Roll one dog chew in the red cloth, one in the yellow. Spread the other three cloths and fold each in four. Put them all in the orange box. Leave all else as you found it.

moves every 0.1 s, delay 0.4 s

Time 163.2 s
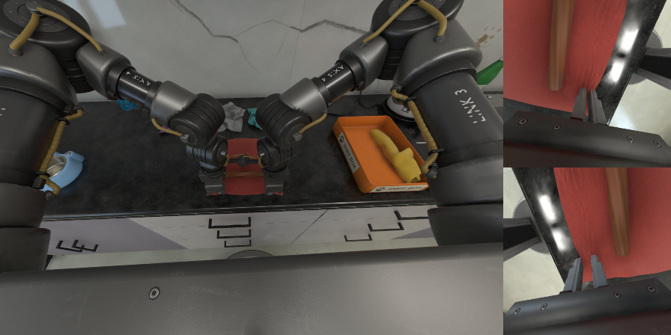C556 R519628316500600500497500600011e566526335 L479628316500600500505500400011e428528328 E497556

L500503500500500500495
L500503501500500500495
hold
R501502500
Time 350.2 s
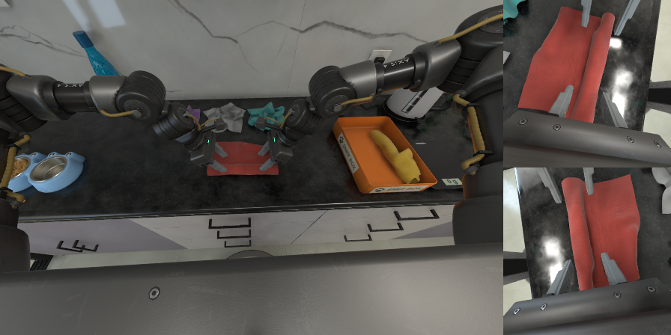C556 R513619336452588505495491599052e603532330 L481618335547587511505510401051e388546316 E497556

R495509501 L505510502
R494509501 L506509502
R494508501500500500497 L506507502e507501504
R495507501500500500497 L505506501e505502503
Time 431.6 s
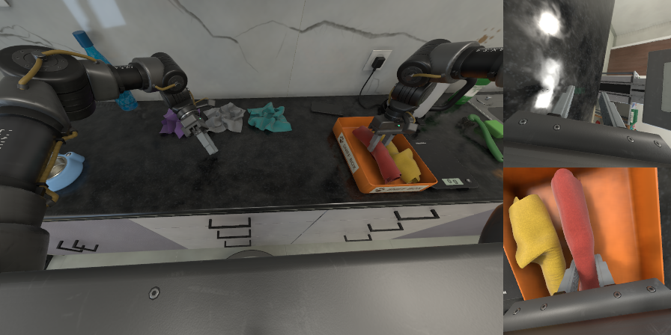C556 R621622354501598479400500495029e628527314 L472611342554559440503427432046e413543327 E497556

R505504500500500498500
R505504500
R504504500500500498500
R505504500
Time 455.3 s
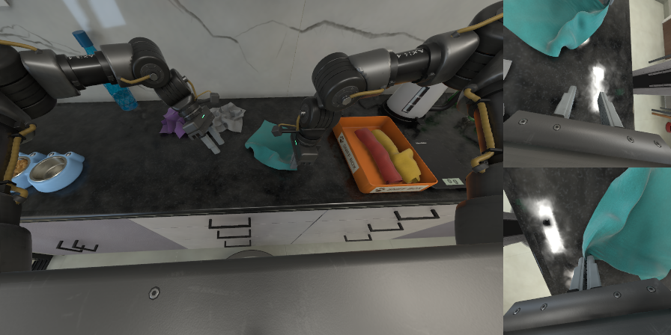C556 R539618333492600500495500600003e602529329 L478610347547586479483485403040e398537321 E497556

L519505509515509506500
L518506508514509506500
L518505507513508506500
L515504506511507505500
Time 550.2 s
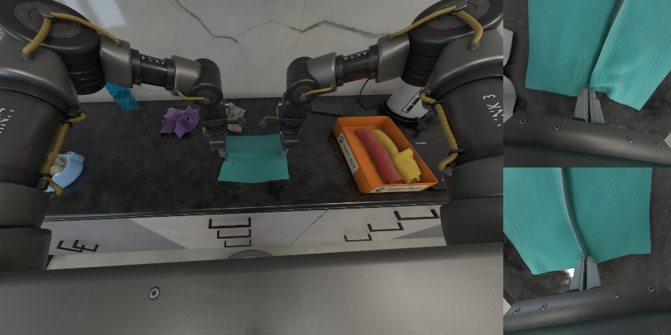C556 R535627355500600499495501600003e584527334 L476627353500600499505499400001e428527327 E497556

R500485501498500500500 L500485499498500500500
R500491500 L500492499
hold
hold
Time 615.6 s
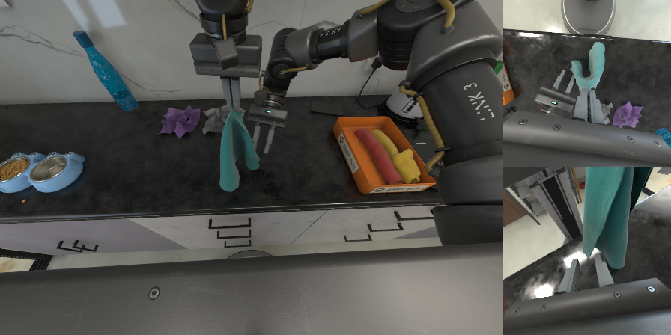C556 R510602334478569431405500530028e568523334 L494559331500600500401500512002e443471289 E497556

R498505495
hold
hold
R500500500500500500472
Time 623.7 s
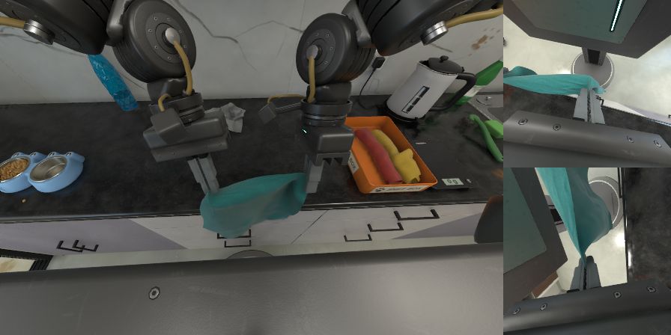C556 R532575288502590457496543590002e596498318 L486572286519588457402517491002e410486301 E497556

R500529502 L499530502
R500527506501500500500e492515510 L500527505501500500500e509513513
R500524510 L500524510502500500500
R500522517503500500500 L499521517503500500500
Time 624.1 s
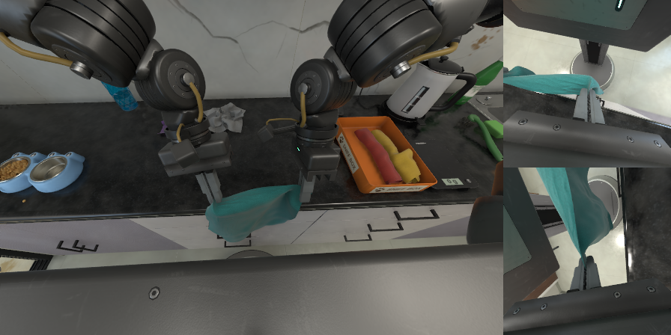C556 R532587289502590456496544590002e593506324 L486584286519588457402517491002e413492307 E497556

R499520523504500500500 L498520523504500500500
R499519527505500500500 L498519528504499500500
R499517529505500500500 L498518529504499500500
R499516529505500500500 L498516529505499501500
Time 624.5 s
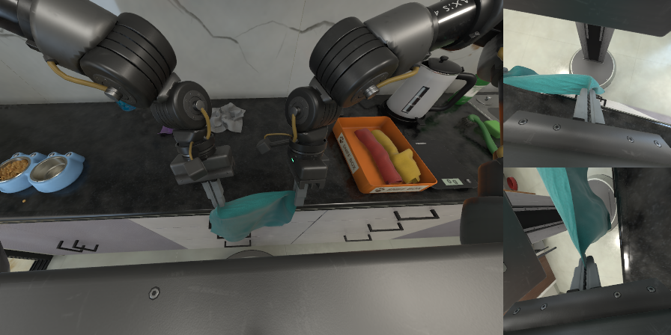C556 R532597292502591458496542590002e590512327 L486594290519589459402517491002e416497312 E497556

R499514530504501500500 L498514529505500501500e509504504
R498513531504501500500 L499513530505500502500
R499512533505500500500e494502502 L499513533505500502500
R498512534505500500500e493501502 L498512535505500502500
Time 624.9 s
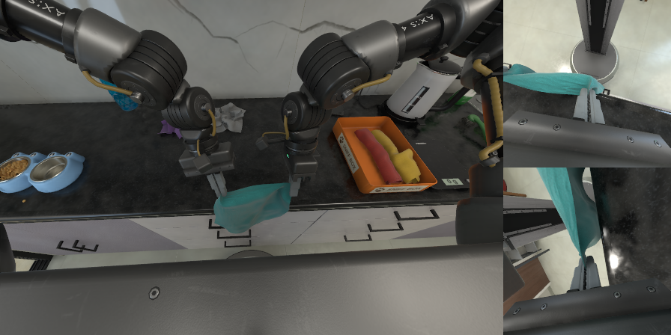C556 R531604303502593463495537593002e589515329 L485601301519591464402517491002e418502315 E497556

R498511535505500500500e493502502 L497511535505500502500
R498511536505500500500e493504503 L498510535505500503500
R499510535506500501500e493505503 L499510535505500503500
R499510536506500501500e493504503 L498510536505500503500e510512508
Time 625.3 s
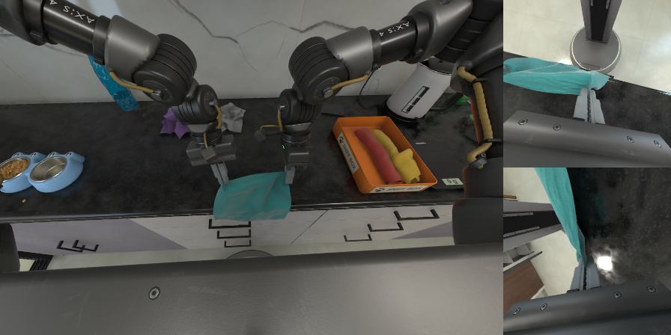C556 R531609316502595468495532595002e586517330 L484606314517594470401515492002e422503317 E497556

R499510536505500500500e491504503 L498511535505500502500e507515509
R498510537505500500500e489504503 L497510536505500502500e509514508
R497509537505501500500 L497509537505500502500e511513507
R498509537505501500500 L498509536505500502500e510516508
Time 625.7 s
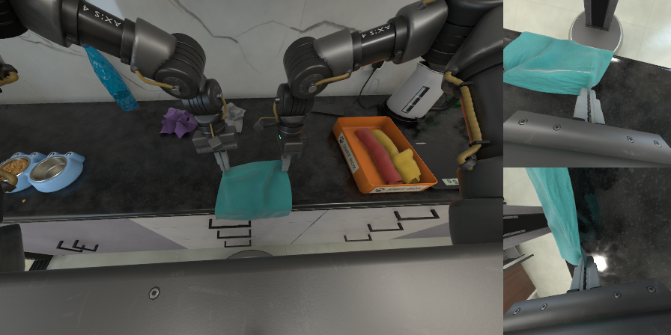C556 R530613330501597475495525597002e583519332 L484610327513596475401512493002e427506320 E497556

R499508536505500500500 L499509535505500502500
R499508534505500500500 L498508534505500502500
R499508532506500500500 L498508533505500503500e514512505
R499507530506500500500 L498507533505499503500e513515506
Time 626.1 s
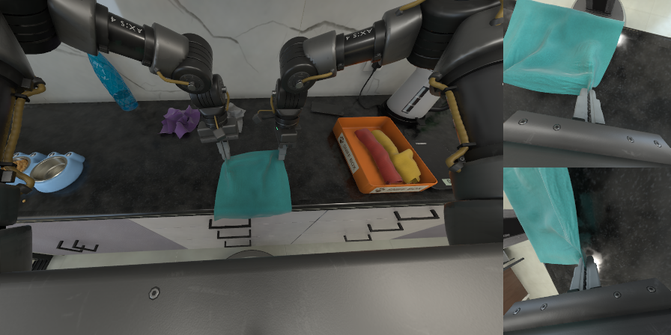C556 R529617344501598480496520598002e579521333 L483613342511598481401510494002e430512323 E497556

R499506529505500501500 L499506532504499502500e514515506
R499507528505500501500 L498505532505500502500e513513505
R499507526505500500500 L498506529505500502500e513515505
R499506521505500500500 L498506524505500502500e511513504
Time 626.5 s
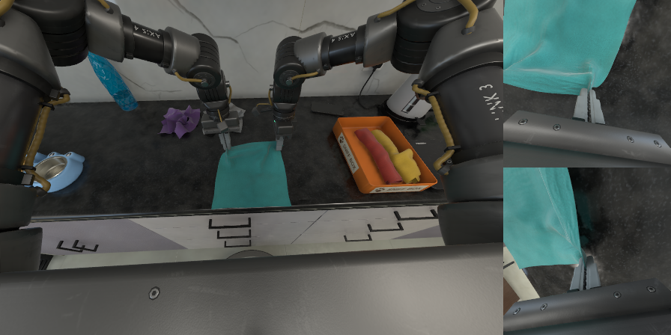C556 R529620357501599487495513599002e574523334 L482617355508599487400507494002e435517325 E497556

R499505514505500500500 L499506516504500502500
R499506506504500500500 L499507508504500502500
R500507501504500500500 L500510501504500503500
R500507498503500501500 L500512498
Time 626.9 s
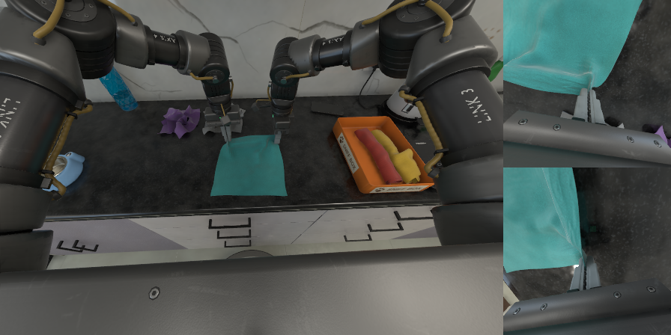C556 R528623367501600492495508600002e570526335 L482619366505600493400505494002e440523327 E497556

R500506497503500501500 L500512496503500502500
R501505496503500500500 L500511497502500502500
R501504497 L500509497502500502500
L499506498e501507502
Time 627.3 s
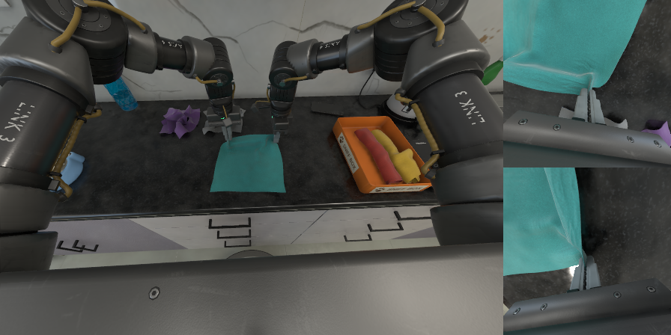C556 R528625369501600497495503600002e571527335 L482622368502600498400502495002e442525327 E497556

hold
R500500500
hold
hold
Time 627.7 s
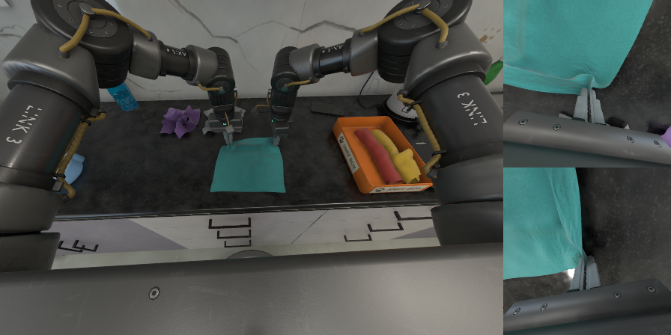C556 R528627367501600500495500600002e572528335 L482626367501600500400501495002e442527328 E497556

R501500500501500501510 L498500500500500501510
R501500501501500501512 L497500501500500501514
L496500501
R500499501500500500508 L497500501500500501518
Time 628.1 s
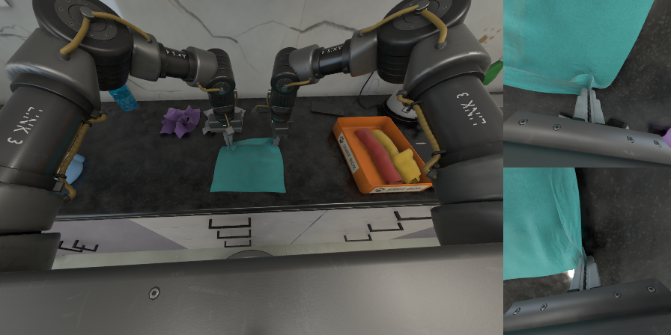C556 R528627367501600500495500600002e572528335 L482626367501600500400501495002e441527328 E497556

L496500501
R500499502500500500506 L495500502501500500510
R500499506 L493499503
R500499510500500500506 L491498505500499500510
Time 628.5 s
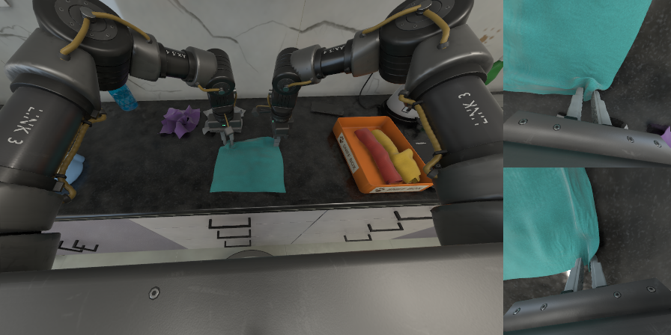C556 R528627368500600501495499600022e573528335 L480627367500600500400500495026e441527328 E497556

R501498512 L490497506500498500500
R501496512500500500509 L490496505500496500508
R502489507 L491490502500493500500e490497499
R501482503500500500507 L493483500500489500504e490493498
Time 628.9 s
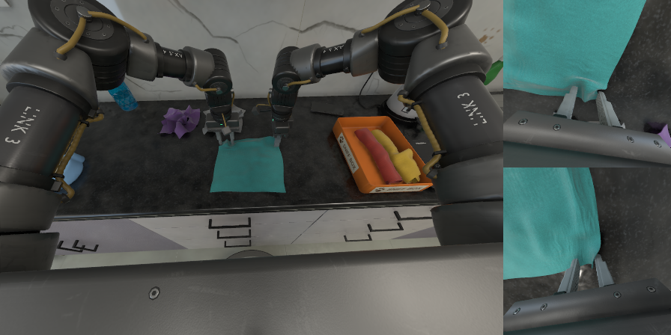C556 R529627370500600501495499600034e572528335 L478626368499600500400499494046e439527328 E497556

R502478499 L494479499500486500500e491492498
R501479497 L496480497500484500500e492490497
R501486497 L497487497500482500500
R501493497500500500504 L498494497500481500500
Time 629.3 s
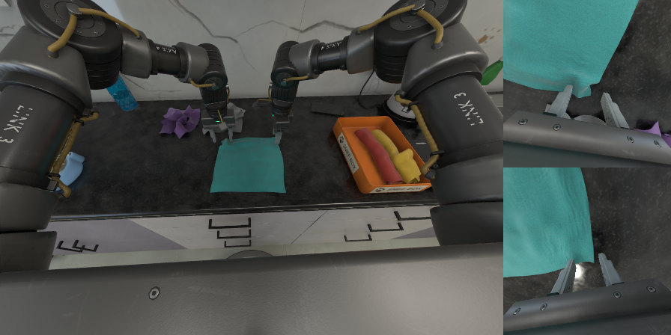C556 R529623373500600500495500600050e571526335 L474623370500600500401500485058e436526327 E497556

R501498495 L499499496500481500500
R501499494 L499499495500481500500
R501499491 L499499492500480500500
R501499490500500500503 L499499491500480500500
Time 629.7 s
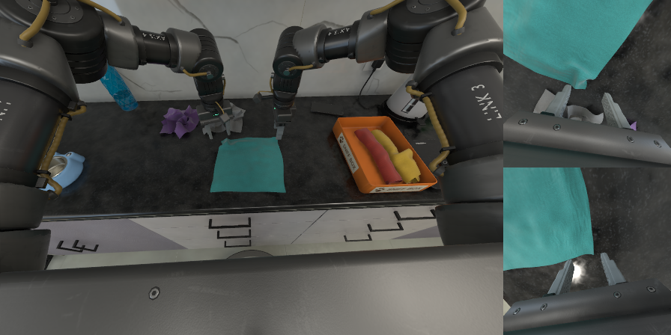C556 R529617372500600501495499600054e572522334 L473617369499600501407500463058e433523327 E497556

R501499489 L499499490500480500500
R501499488 L499499490500479500500
R501499488e506495498 L500500490500480500500
R501499487e506495498 L500500489500480500500
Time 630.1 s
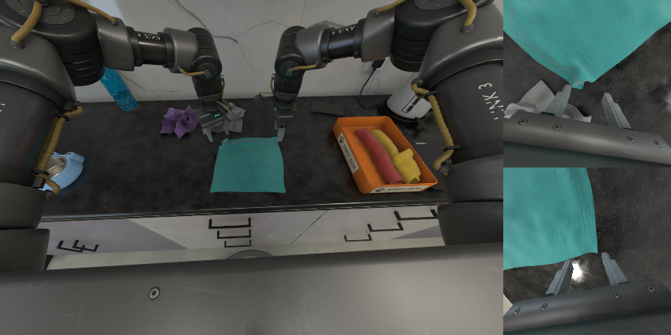C556 R530617369500600501495499600057e575522334 L473617366500600501420500440058e430525327 E497556

R501500486e506496498 L500499488500480500500
R501500485500501500503 L499499488500480500500
R500500486 L500499488500481500500
R501499486 L500500488500482500500e495495498
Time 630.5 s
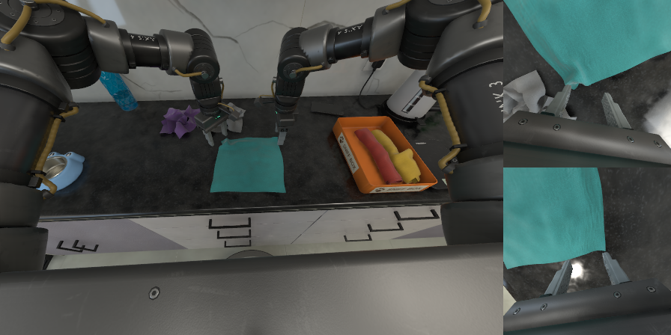C556 R530617364500600501495499600057e577520333 L473617362499600501440500420058e427526327 E497556

R501499486 L500500489500483500500e498492498
R501499486 L500500489500484500500e498493498
R501500487 L501499489499486500500
R500501488500501500500 L500500489499488500500
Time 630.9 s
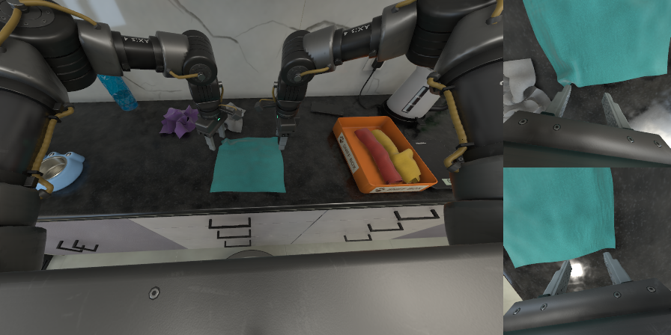C556 R531617359500600501496499600060e579519332 L472616358499600501463500407058e424526327 E497556

R500502488 L500502489500489500500
R500504488500501500500 L501505489500490500500
R501507487499502500500 L502507489500491500500
R501509488 L502508489500492500500
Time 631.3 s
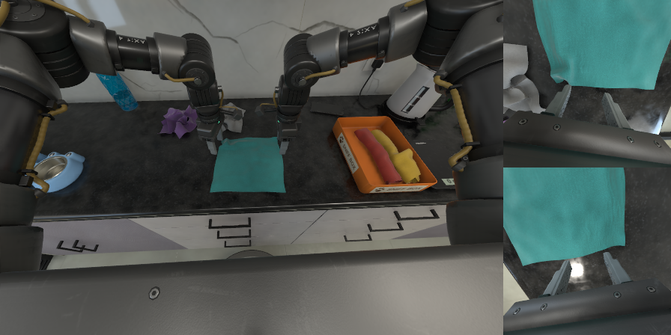C556 R531617354500600501497499600060e581519332 L472616354499600500482500402058e423525326 E497556

R501509489500502500500 L501509490500493500500
R500507491500502500500 L501508492500494500500
R500505494
hold
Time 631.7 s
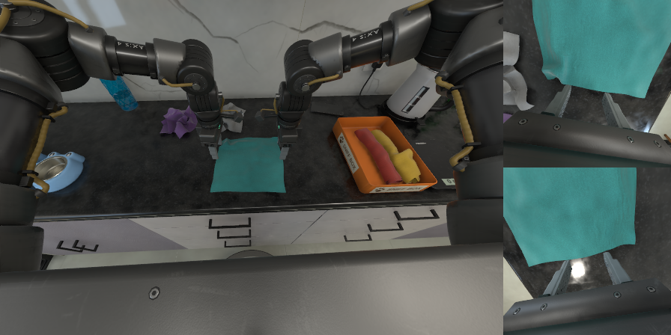C556 R531619349500600500499500600060e583520332 L473619349499600500495500400058e422527326 E497556

L500500500
hold
hold
R500504499500500500497 L499505499
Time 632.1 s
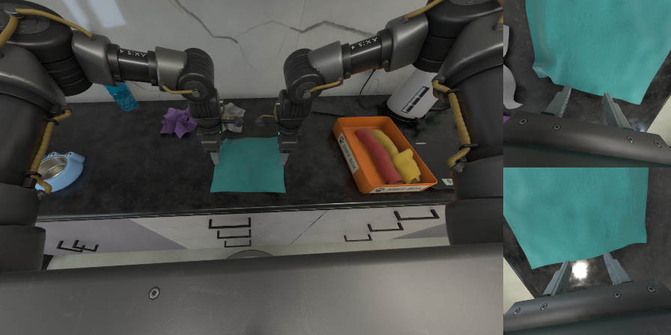C556 R531621347500600500501500600060e583522333 L473621347499600500500500400058e421529327 E497556

R501510499500501500494 L498510499500501499496
R501514498 L498514499
R501514499 L498514500500502499500
R500511499 L499512500
R500508499 L499509500
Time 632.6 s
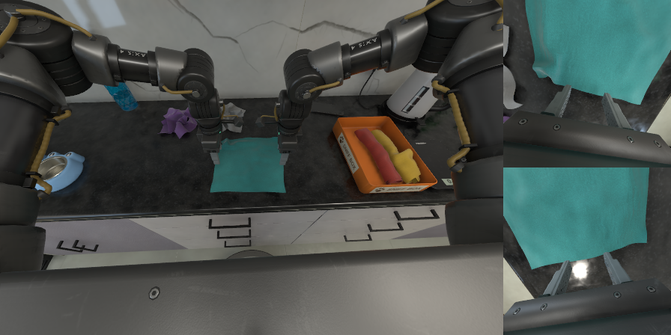C556 R531622347500600500501500600054e583523333 L473622347499600500500500400058e421530327 E497556

R500506499 L499507500
R500505499 L499505500
L500503500
hold
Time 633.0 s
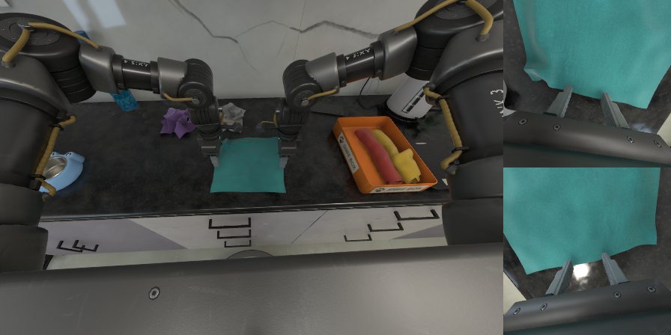C556 R532627346500600500501500600054e583526334 L472627347500600500498500400054e420534327 E497556

hold
hold
R500500500
R500501500 L500501500
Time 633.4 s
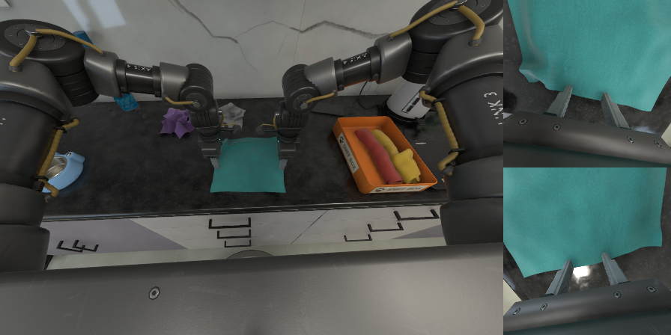C556 R532629346500600500501500600054e583527334 L472629347500600500498500400054e420535328 E497556

R500503500 L500502500
R500504500 L500503500
R500505500 L500504500
hold
R500504500499500500494 L500504500499500500494
hold
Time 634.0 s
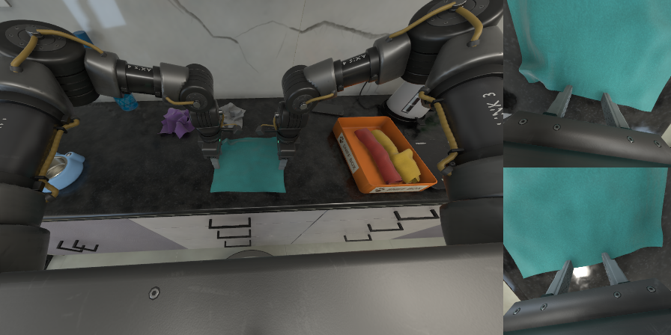C556 R532629346500600500501500600054e583528335 L472629347500600500498500400054e420535328 E497556

R500504500500500500500
L500505500
R501504500500500500494 L500504500500500500494
hold
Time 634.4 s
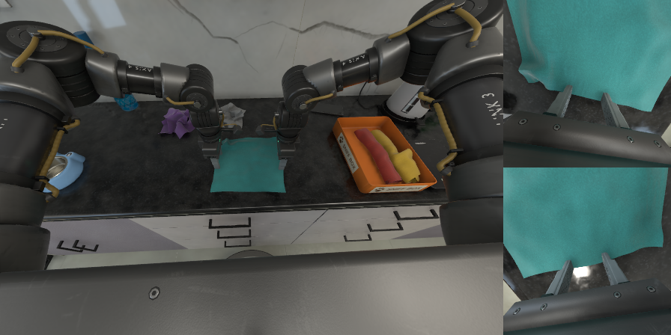C556 R531629346500600500501500600050e583528335 L472629347500600500498500400048e420535328 E497556

R501504500500500500495 L500504500500500500495
hold
R500504500500500500494 L499505501500500500494
L499504501
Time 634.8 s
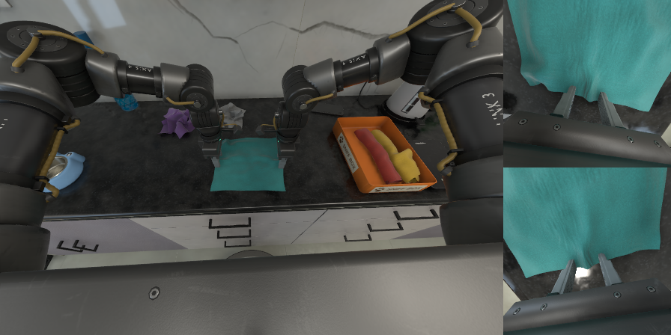C556 R531629346499600500501500600042e583528335 L472629347500600500498500400042e420535328 E497556

R500504501500500500494 L499504501500499500494
hold
R501504501500500499495 L500505501500500500494
hold
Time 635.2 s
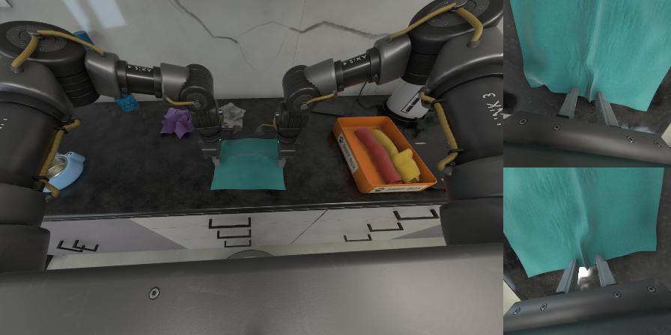C556 R531629346499600500501500600032e583528335 L472629347500600500498500400032e420535328 E497556

R501504501500500500494 L500504501500500500495
hold
R501505501499500500492 L499504501500500500492
R501505501500500499492 L499505500500500500492
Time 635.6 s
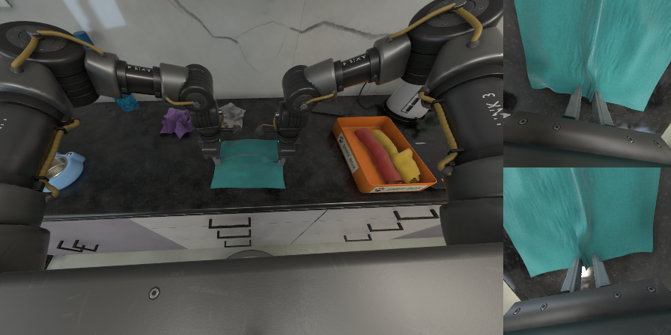C556 R531629346500600500501500600021e583528335 L472629347501600500498500400020e420535328 E497556

R500504501 L499505501499500500495
R500504501500500500495
hold
L499504501
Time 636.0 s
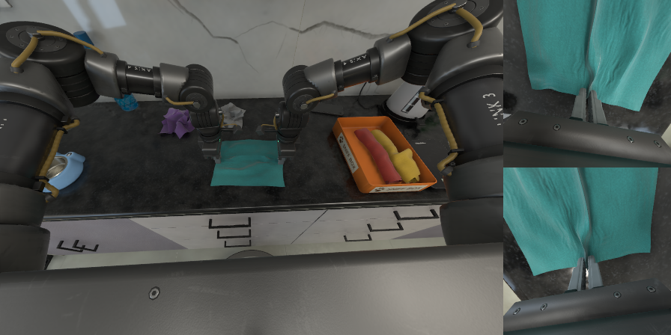C556 R531629346499600500501500600006e583528335 L472629347501600501498501400006e419535328 E497556

hold
R500505501
L499505501
hold
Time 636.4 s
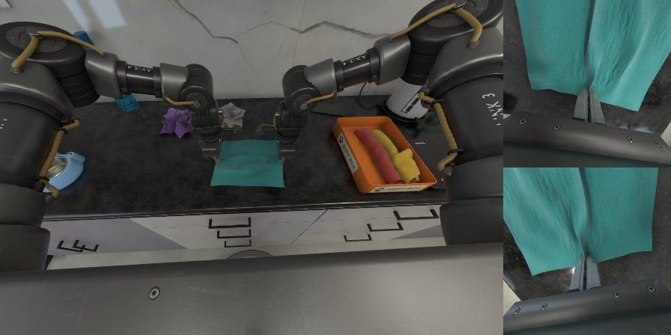C556 R531629346499600500501500600002e583528335 L472629347501600500498500400002e420535328 E497556

hold
R500498501 L499498500
R500490501499500499500 L500491500499500501500
R500482501498500499500 L500483500499499501500
R500476499498499499500 L501477498499499501500e504479497
R500475498498499500500 L501474496498499500500e503473495
R500474499498499500500 L501473496498499500500e503472494
R500473498497498500500 L500473495497499500500
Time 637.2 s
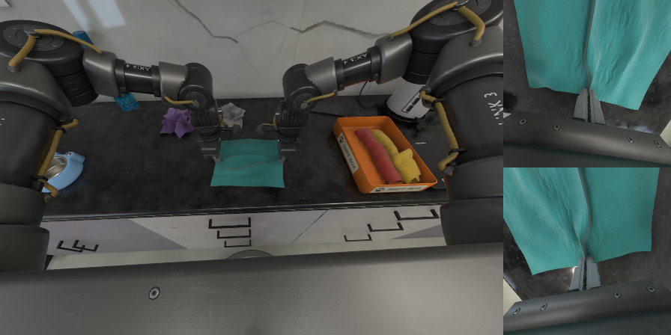C556 R532627346500600499501501600002e583526333 L472627347500600499498499400002e420533327 E497556

R500471497497498500500 L500471492497498500500
R500470492496497500500 L500470488496497500500e497477492
R500469488495497500500 L501469483496497500500e500471490
R501472485495497500500 L502472480495497500500e500473490
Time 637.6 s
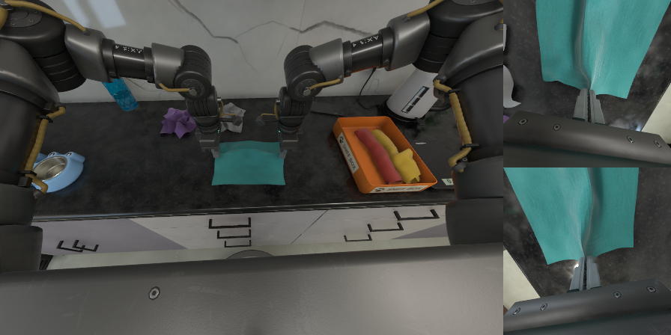C556 R531617346500600497500503600002e584519332 L472617346500600497500497400002e420523325 E497556

R502477483495498500500 L502477477494498500500
R502483478494499499500 L501483474493499500500
R501486472493499499500 L501487470493500500500
R501490464493500499500e507492495 L501490464493500500500
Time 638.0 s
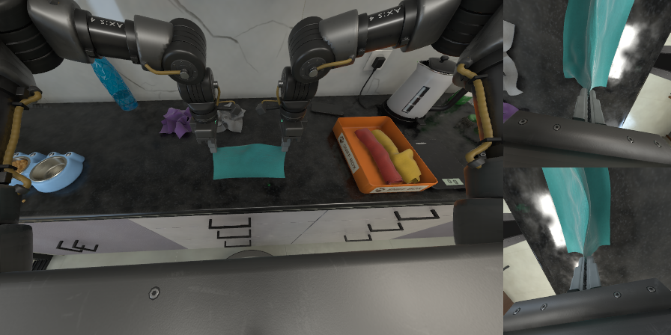C556 R532605342501600491496509600002e585511329 L473605341500600492503492400002e420513322 E497556

R502491458493500500500e509494495 L502491459493500500500
R503493456493500500500e509497496 L503493456492500500500
R502495457492500500500e509501498 L503495457492500499500
R502499459492500500500e506503499 L502499459492500499500
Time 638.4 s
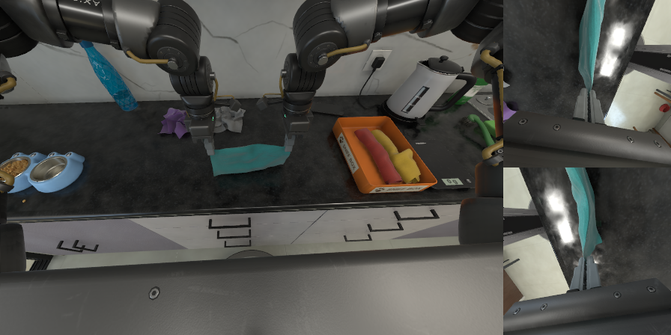C556 R532599333501599484495516599002e588508326 L473599330500599484505484401002e418510319 E497556

R502501461492500500500 L501501462493500499500
R502502462492500500500 L502502462493500500500
R502502463492500500500 L502502463493500500500e498506502
R502503467493500499500 L502503468493500500500e499507503
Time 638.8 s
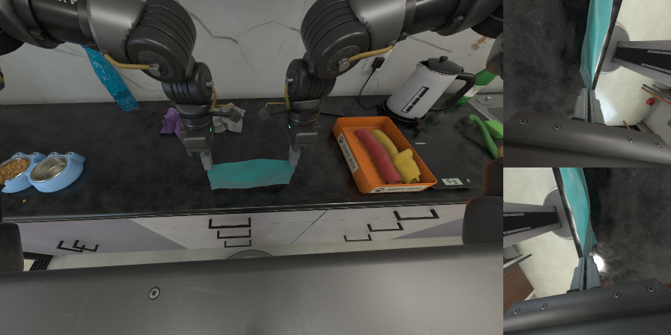C556 R533596317501597475495525597002e591507325 L474596314501597475505475403002e414510319 E497556

R501504473495500499500 L501504473494500500500e498507503
R500505481496500500500 L501505480495500499500e499508503
R500507485497500500500 L500507485
R501508489497500500500 L501508490498500500500
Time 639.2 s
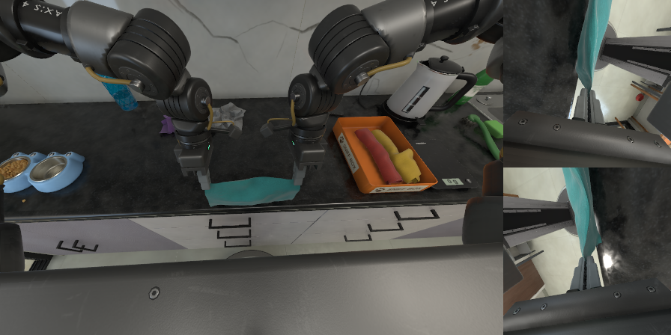C556 R534597302502594466495534594002e592510326 L475597299501594467505467406002e414513320 E497556

R501510490 L501510491498500500500
R500509493498500500500 L501509493498500500500
R500508495 L500508494
L499505497499500500500
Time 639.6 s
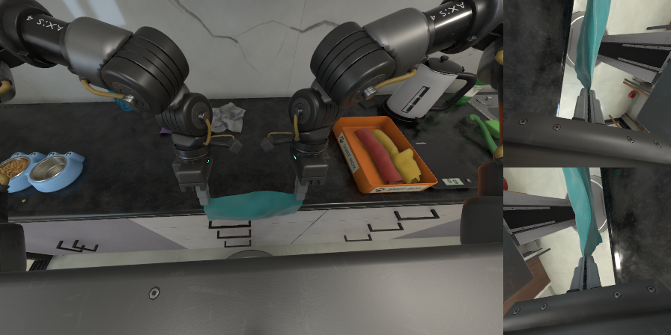C556 R534599294502592461496539592002e592513327 L475599291502592462504462408002e414516321 E497556

R500502498 L500502498
R500500499
hold
hold
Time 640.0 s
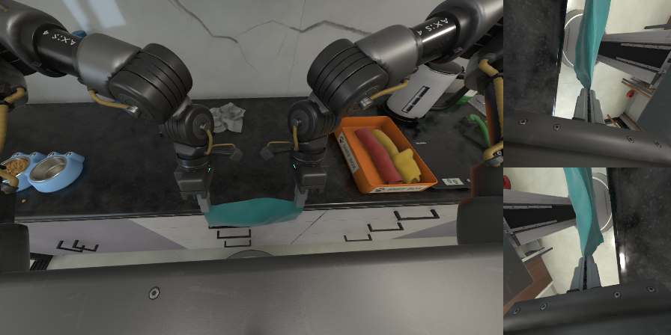C556 R534602292503591459496541591002e591516329 L476603289501592460505460409002e415519322 E497556

hold
hold
hold
hold
